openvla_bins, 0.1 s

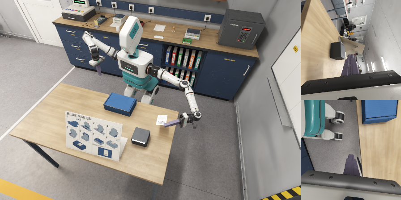R -478 -248 1503, -3 66 75, -54 62 -57, 0. L 113 189 1182, -96 24 -16, -4 -65 -76, 0. Base. Camera 1952, 3 -67 -75

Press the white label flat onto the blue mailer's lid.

128 128 128 128 128 128 3 128 128 128 128 128 128 0 128 128 128
